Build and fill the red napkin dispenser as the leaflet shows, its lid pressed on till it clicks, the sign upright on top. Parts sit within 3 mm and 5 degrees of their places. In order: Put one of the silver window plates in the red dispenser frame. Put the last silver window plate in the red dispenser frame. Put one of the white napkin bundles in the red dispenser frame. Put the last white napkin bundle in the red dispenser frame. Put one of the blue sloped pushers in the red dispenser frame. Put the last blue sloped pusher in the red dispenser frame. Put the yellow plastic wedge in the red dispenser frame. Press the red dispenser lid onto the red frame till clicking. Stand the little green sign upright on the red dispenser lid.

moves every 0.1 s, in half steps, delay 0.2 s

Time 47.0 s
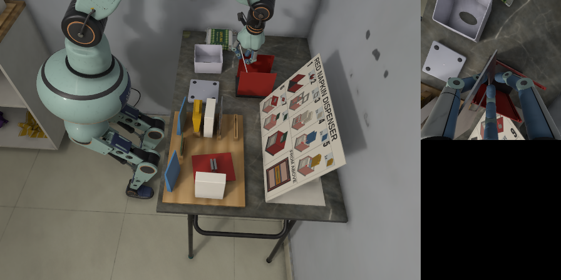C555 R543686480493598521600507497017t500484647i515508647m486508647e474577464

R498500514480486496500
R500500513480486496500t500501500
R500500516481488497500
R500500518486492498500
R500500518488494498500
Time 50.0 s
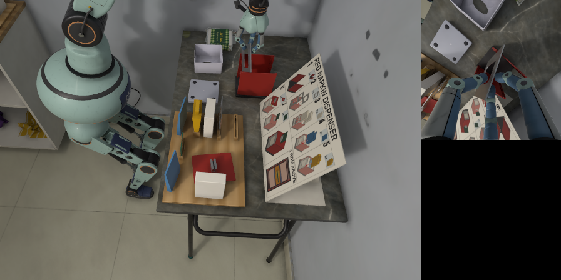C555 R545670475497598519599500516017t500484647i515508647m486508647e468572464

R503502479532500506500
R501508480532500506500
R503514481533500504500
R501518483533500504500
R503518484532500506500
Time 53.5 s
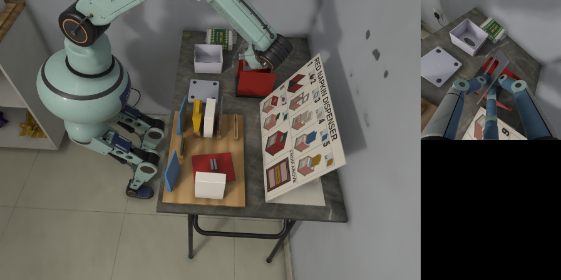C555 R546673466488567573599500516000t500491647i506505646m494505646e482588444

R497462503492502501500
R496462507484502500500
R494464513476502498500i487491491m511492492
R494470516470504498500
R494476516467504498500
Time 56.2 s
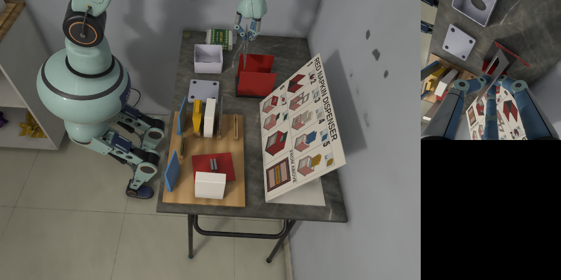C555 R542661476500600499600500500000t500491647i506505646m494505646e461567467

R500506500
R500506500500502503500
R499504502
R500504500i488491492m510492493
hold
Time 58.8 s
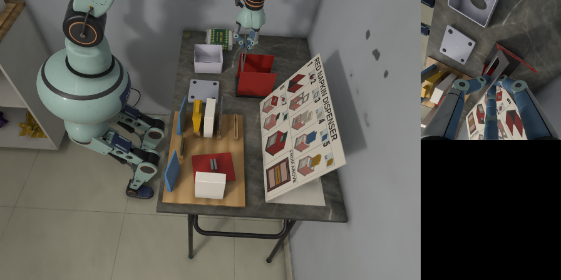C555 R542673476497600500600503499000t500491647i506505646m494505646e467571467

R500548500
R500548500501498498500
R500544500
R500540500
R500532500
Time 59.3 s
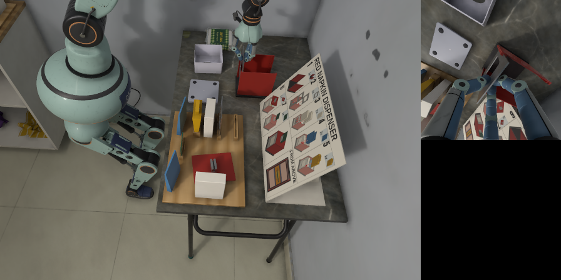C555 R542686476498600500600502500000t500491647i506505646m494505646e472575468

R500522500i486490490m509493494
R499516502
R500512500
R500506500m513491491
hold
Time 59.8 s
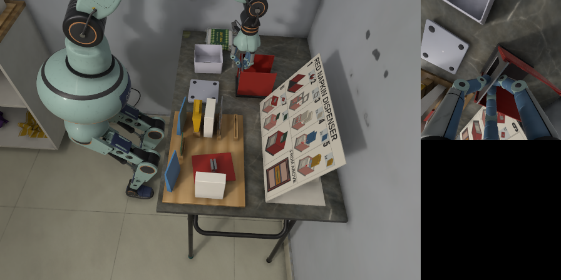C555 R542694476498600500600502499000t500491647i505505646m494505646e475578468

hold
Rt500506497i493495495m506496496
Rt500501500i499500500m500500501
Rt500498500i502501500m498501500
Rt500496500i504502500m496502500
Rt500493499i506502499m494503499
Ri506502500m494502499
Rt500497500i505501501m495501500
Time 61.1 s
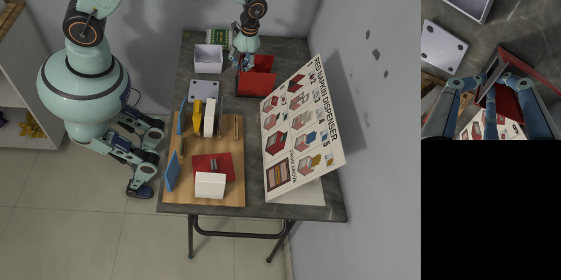C555 R542694476498600500600502499016t500484647i513508647m486508647e475578468

R496454489500506494500
R489440472500516482500
R479440453500526469500
R471454438502534460500
R467466427504540459500
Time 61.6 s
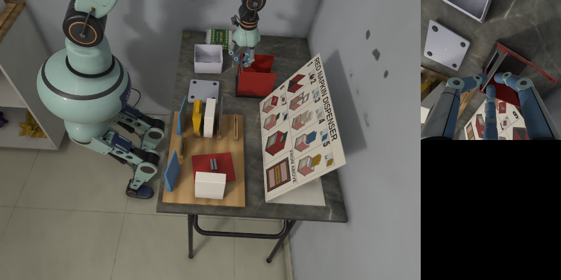C555 R540682471511599500599489488016t500484647i513508647m486508647e463568465

R467472419505544460500
R464478409509548471500
R461488401512552489500
R465498399516552509500
R471504404518550526500
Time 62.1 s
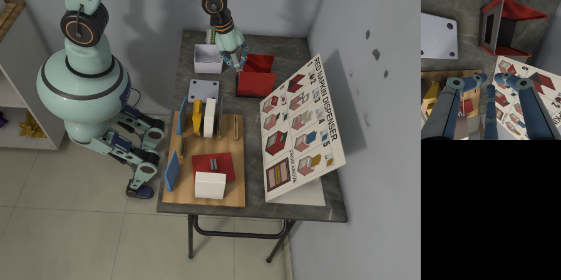C555 R532675450538592496580464451016t500484647i513508647m486508647e444558461

R475510413517546536500
R477512420516542540500
R480522433513536537500
R486538451507526529500
R492542469503516518500
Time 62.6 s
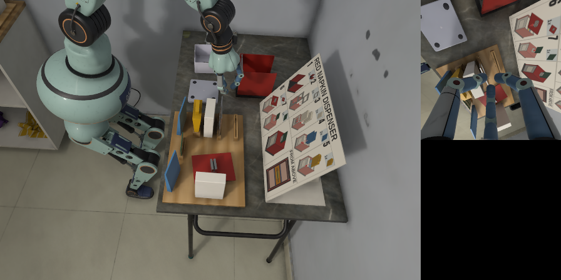C555 R524677426512599500556493417016t500484647i514508647m486508647e454564452

R496536486501506508500
R498524496
hold
hold
hold
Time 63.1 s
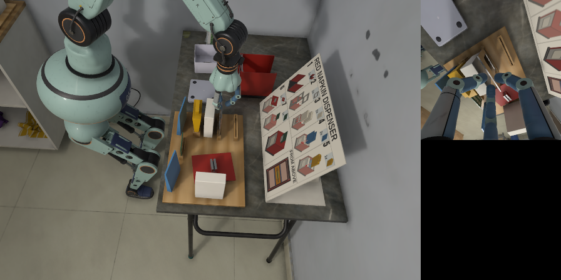C555 R522686420500600502548501412016t500484647i514508647m486508647e461568448

hold
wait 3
R497510500500502500500
R496522499499504502500
R496526499
R497526500
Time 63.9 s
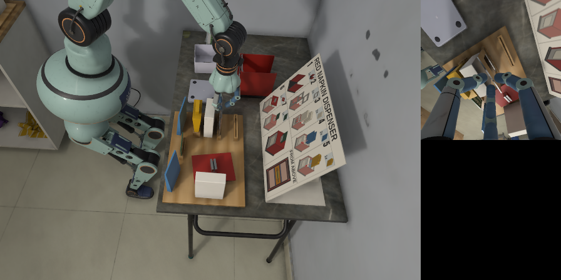C555 R521688420500600501547501412016t500484647i514508647m486508647e462569448

R499524502
R500520500
R500512500
hold
hold
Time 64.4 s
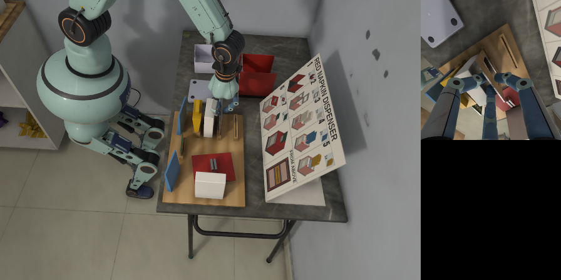C555 R521694420499600501546501411016t500484647i514508647m486508647e464571447

Rt500505500i496497500m505497500
hold
Rt500505500i496497500m505497500
Rt500505500i495497500m505497500
Rt500505500i497499500m505497500
Rt500506499i499500499m504498499
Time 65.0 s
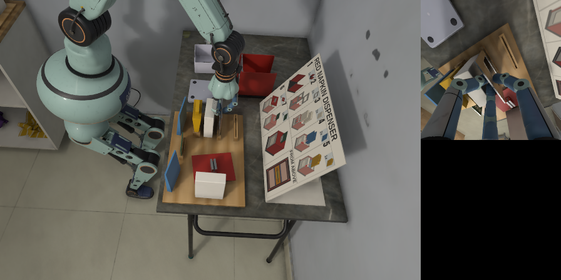C555 R521694420499600501546501411006t500489647i510506647m491505647e464571447

Rt500503499i496498498m504498498
Rt500506497i490494495m508496495
Rt500509495i485491492m513493492
Rt500510493i484491490m514492490
Rt500510494
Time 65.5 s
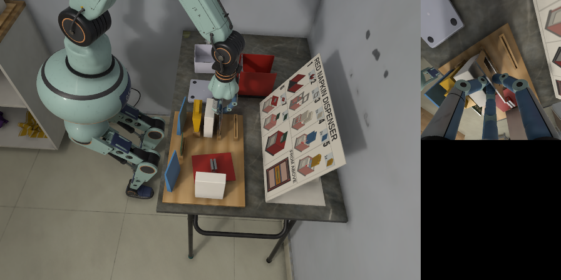C555 R521694420499600501546501411000t500493647i509505647m494503647e464571447

Rm513493491
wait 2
R500488500
R500476500
R500464500
R500454500
R502438501
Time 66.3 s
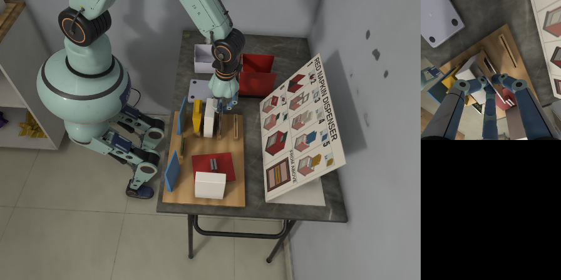C555 R521690420499600501546501411000t500492646i509505647m494502646e462569448

R508426506
R526422528502500501500
R545422549
R561426565
R567432573
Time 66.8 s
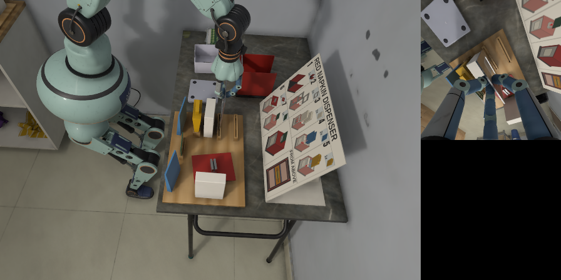C555 R525671424499600501547501412000t500492646i508505647m494502646e456565452

R573446578
R577460582
R579474586502500501500
R579486589
R582494588500498500500
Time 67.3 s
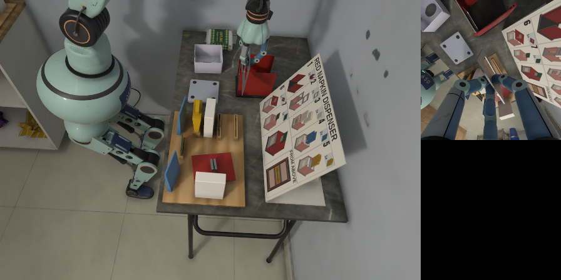C555 R544656445498600501547502412000t500492646i508505647m494502646e464569458

R581500587500498500500
R570504578
R561508567
R550516553
R536524538
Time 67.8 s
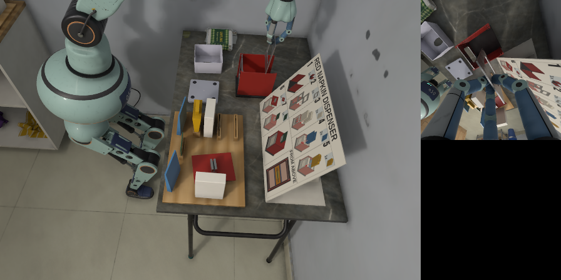C555 R565655469497600501547502412000t500492646i508505647m494502646e481585466

R520526522500500500500
R509522508
R504512501
R500504500
hold
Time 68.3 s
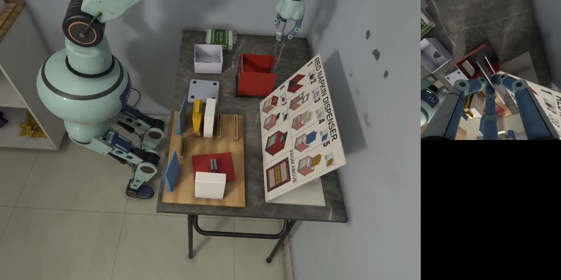C555 R571661476497600501547502412000t500492646i508505647m494502646e487592468

hold
R500500500
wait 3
R497502500501496496500
R494506500499494492500
R494504500499494492500
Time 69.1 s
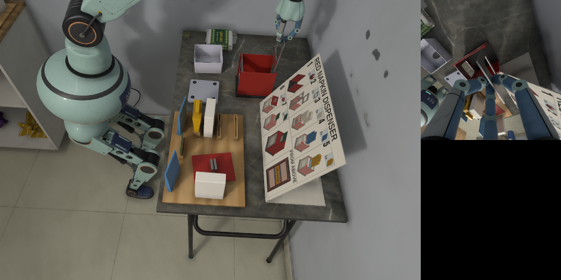C555 R571661476498600501548502413000t500492646i508505647m494502646e486591468

R494504500499494492500
R497504500
R499504502
hold
R500504500
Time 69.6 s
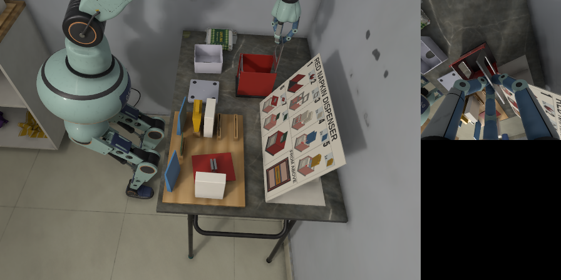C555 R570663476504600500552498414000t500492646i508505647m494502646e483586468

hold
R500504500
hold
R500504500
hold
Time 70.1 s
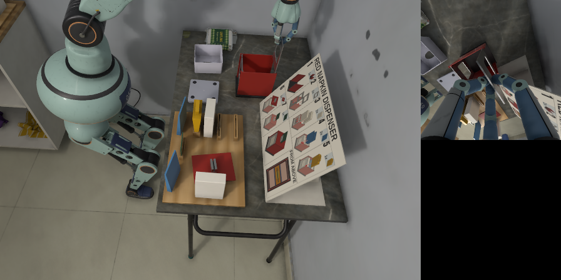C555 R571664476504600500552499414000t500492646i508505647m494502646e483586468

R500502500
R500504500
hold
R500502500
R500502500
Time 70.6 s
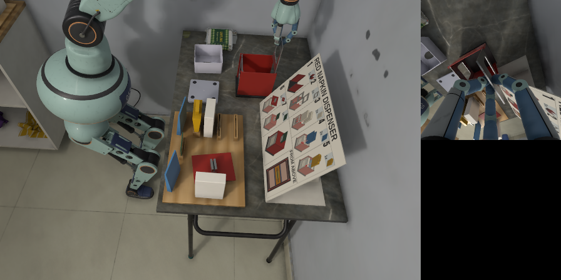C555 R571665476504600500552499414000t500492646i508505647m494502646e483587468

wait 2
R500500500
hold
R500502500
R500514500
R500528500
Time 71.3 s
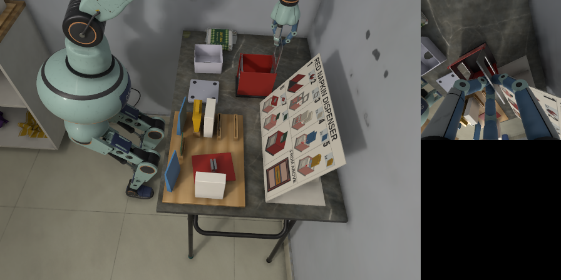C555 R571665476504600500551499414000t500492646i508505647m494502646e483587468

R500540500
R500548500
R500550500
R498552499
R498552499
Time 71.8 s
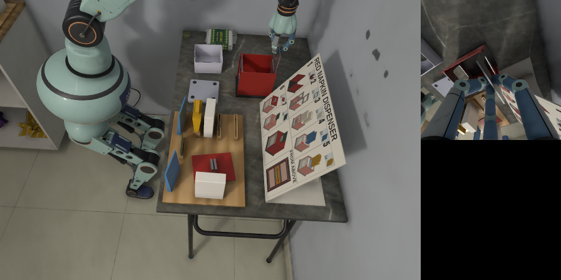C555 R571676476503600500551499414000t500492646i508505647m494502646e485589468

R500550500
R500546500
R499540502
R500528500
R500520500
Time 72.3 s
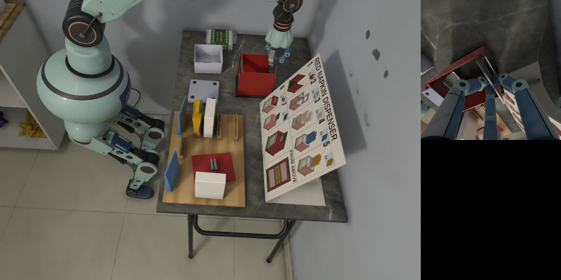C555 R571689476504600500551499414000t500492646i508505647m494502646e488594468

R500516500
R500512500
R500506500
hold
hold
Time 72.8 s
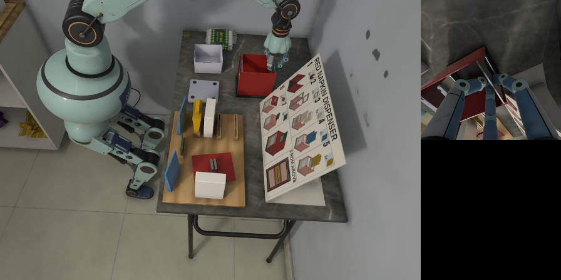C555 R571694476504600500551498414000t500492646i508505647m494502646e489595468

Rt500507496i489493494m510495494
Rt500502499i496498498m503498498
Rt500499500i501501500m499501500
Rt500497500i503502500m497502500
Rt500495500i504502500m496503500
Rt500483500i514508499m485510500
Rt500473500i521512499m476515500
Rt500478500i518510499m480513500
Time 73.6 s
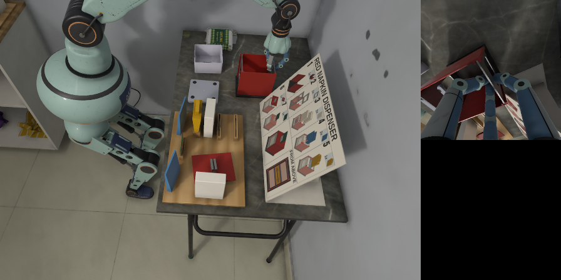C555 R571693476504600500551498414013t500485647i514508647m489505646e489595468

Rt500488500i511506500
hold
Rm495504501
Rm495504501
R498498499m494504501
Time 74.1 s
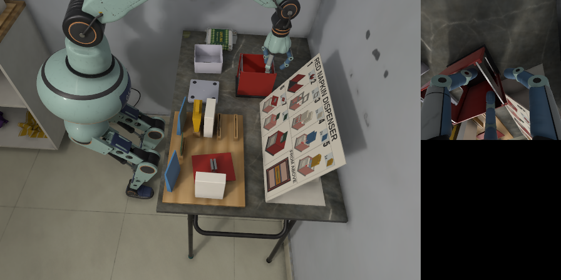C555 R571693476504600500551498414053t500464647i531518647m472515646e489595469

R500482497m494505501
R495462493500500497500m494505501
R477446481499500489500
R457440464498502477500m501500500
R431446442499504465500m502498500
R412458425498504456500
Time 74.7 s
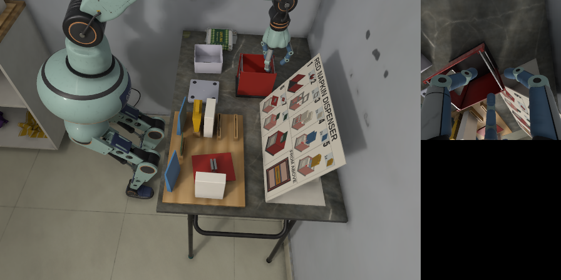C555 R566683472513599500550493414058t500464647i531518647m466520647e480583466

R401468419497504461500m502498500
R398476416496504471500
R399488412495504488500
R400498407496506507500
R405504408501506524500
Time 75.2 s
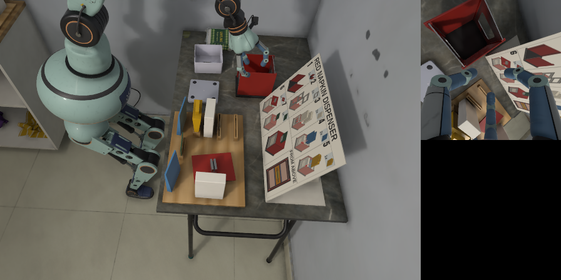C555 R541674449543590496542476412056t500464647i531518647m469518647e449561460

R406508410506506536500
R412510415509506542500
R421514423509504542500
R441528442506504534500
R461542462503502524500
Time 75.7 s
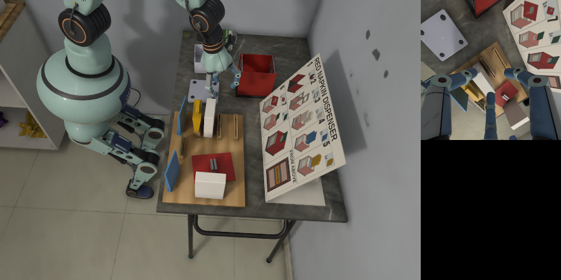C555 R516676426516599500542493410056t500464647i531518647m469518647e445559455

R480544480501500514500
R494534492
R500518500
hold
hold
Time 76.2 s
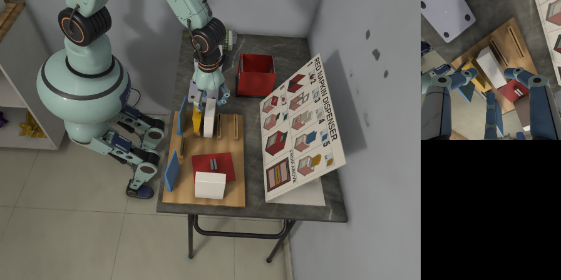C555 R510685420504600501542499409056t500464647i531518647m469518647e452563450

R500500500
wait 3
R500510500
R498520499500502500500
R498524499
R500524500
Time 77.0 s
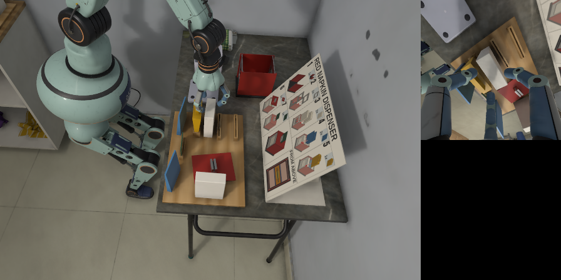C555 R510687420504600501542499409056t500464647i531518647m469518647e453564450

R500522500
R500516500
R500508500
hold
Rm499500500
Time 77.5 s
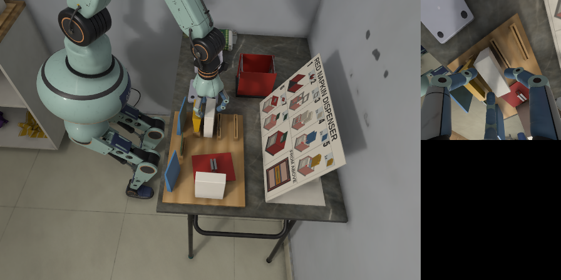C555 R510692420504600501541499409056t500464647i531518647m470518647e456566448

hold
Rt500506500i496498500m504497500
hold
Ri496498500
R500502500t500506500i496497500m504497500
Rt500506500i496497500m504498500
Rt500506500i500499500m504498500
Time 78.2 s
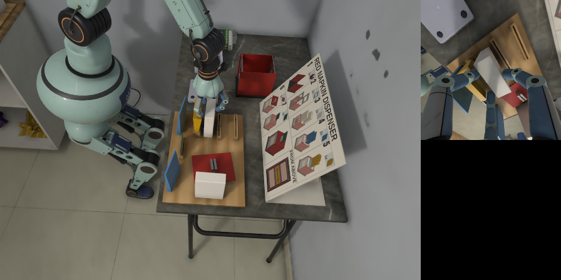C555 R510692420504600501541499409046t500469647i528516647m473516646e456566448

Rt500501499m504498500
Ri500500499m504498500
Rm504498500
Ri499500500m504498500
Rt500501500i498499500m501499500
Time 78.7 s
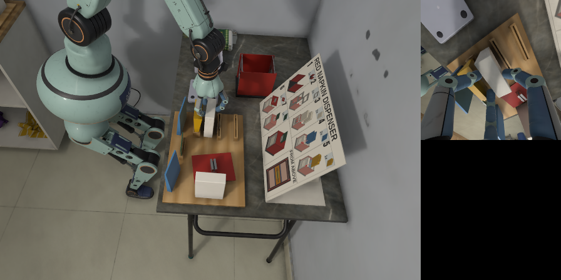C555 R510692420504600501541499409041t500473646i528516647m477513647e456566448

Rt500504499i493496498m505497498
hold
Rt500504499m505498498
hold
hold
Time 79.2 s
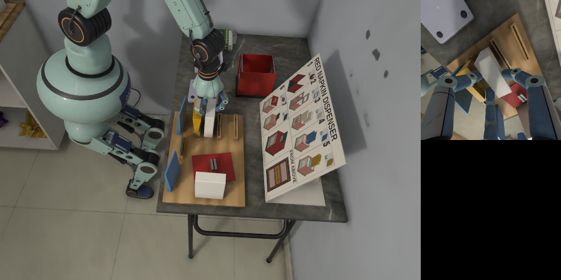C555 R510693420504600501541499409036t500475646i527515646m480510646e456566448

R500490500
R500478500
R500466500
R500456500
R502442501
R505430504499500502500
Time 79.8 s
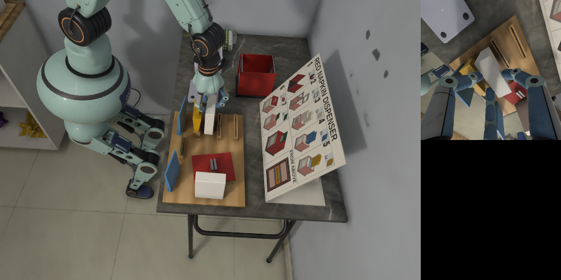C555 R510686420504600501541499409036t500476646i527515646m480510646e452563450

R517424523500498503500
R533422544500498506500
R547422561500498506500
R555428571500498506500
R559442579502498507500
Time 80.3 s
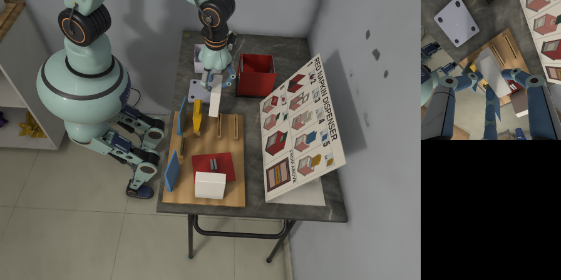C555 R517665429502600500543500410036t500476646i527515646m480510646e445559456

R564456586502498507500
R570470591502498507500
R570484591502496507500
R570494591502496507500
R567500588502498507500
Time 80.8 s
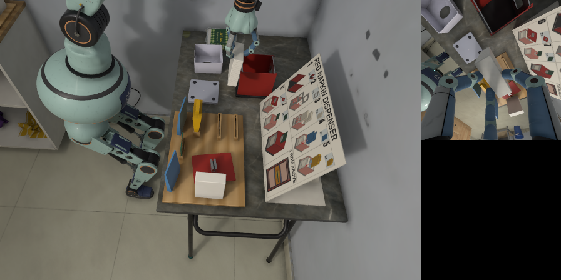C555 R534654453495600501545503411036t500476646i527515646m480510646e455564460

R559504579502498507500
R551508570502498504500
R538518554503498503500
R527524539503498503500
R516524521
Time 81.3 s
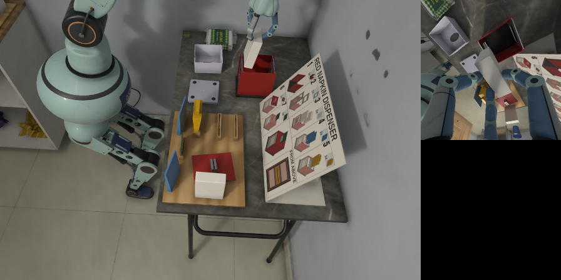C555 R549655473488599501547507412036t500476646i527515646m480510646e471574466

R508522509
R502514501
hold
hold
hold
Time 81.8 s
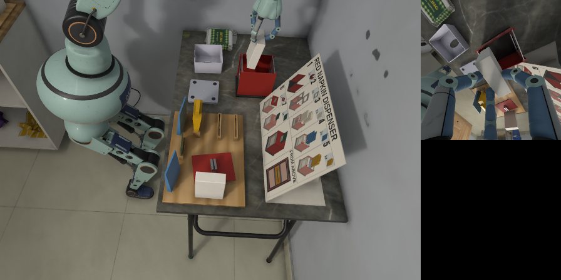C555 R551660476488599502547508412036t500476646i527515646m480510646e474577467

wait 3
R500514500
R499530502
R497546500
R497556500498498499500
R497560500
